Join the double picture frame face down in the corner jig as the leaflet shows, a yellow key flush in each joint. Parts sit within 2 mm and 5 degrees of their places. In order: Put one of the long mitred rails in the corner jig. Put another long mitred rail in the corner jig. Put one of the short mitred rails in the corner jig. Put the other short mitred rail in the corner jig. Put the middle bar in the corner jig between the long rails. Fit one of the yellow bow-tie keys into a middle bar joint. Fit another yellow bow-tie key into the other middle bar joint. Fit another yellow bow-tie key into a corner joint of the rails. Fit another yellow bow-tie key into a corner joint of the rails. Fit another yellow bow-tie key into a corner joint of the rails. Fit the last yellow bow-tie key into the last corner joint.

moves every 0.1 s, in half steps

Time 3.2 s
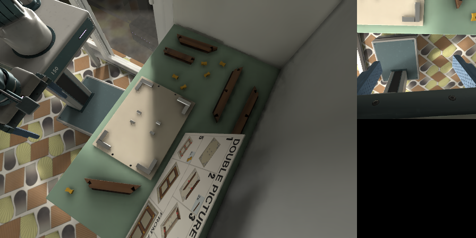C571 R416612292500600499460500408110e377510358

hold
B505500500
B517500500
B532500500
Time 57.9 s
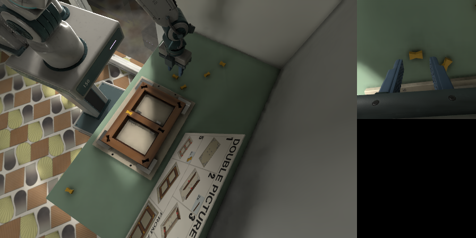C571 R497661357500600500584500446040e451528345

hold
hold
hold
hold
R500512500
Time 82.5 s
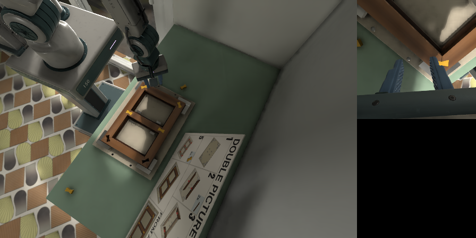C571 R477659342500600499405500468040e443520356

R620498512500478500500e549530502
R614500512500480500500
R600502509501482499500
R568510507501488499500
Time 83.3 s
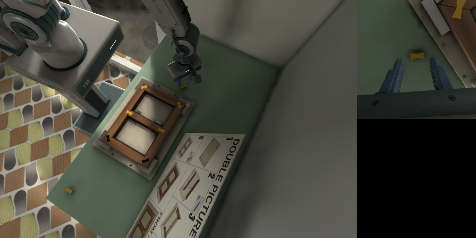C571 R506662344500600500413500451040e457530356

hold
R500512497
R499524496
R500532497500498500500
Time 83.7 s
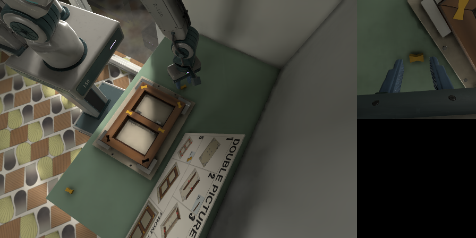C571 R506665344500600500413500451040e458531356

R500530500
R500524500500500500500
R500516500
hold
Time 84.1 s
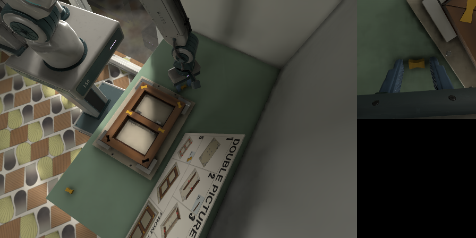C571 R506669344500600500413500451040e462535355

hold
R500500500500500500460
hold
hold
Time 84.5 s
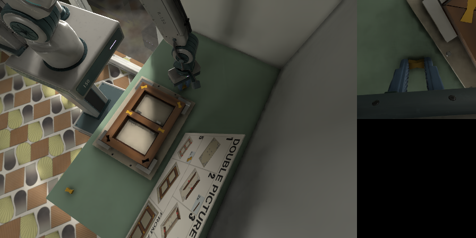C571 R506670344500600500413500451023e462535355

hold
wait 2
R499484499
R497468497
R493446490
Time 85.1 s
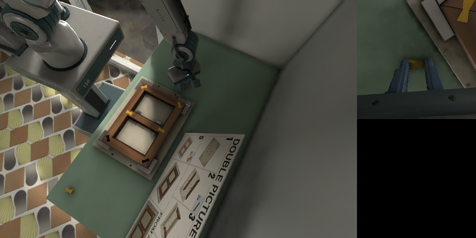C571 R505666344501600500413500451023e460533356

R489436474500502500500
R476452443500506500500
R462480414501508501500
R455496396501510501500
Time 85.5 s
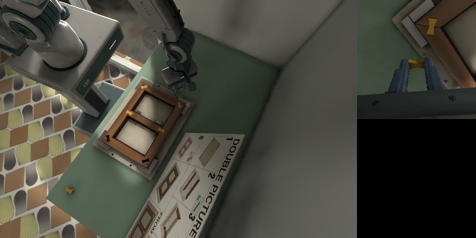C571 R500657332500600500411500454023e451527351

R450500387500510500500
R447500384499510499500
R449500383500512500500
R450500382500512500500
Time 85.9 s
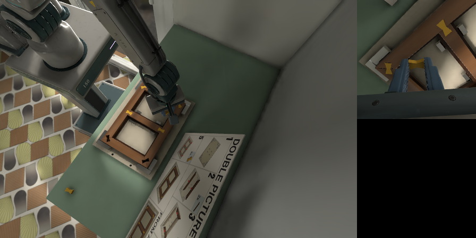C571 R490657311501600500408501460023e446527338

R449500383500512500500
R449500383499510501500
R451500386499510501500
R455500396500510500500
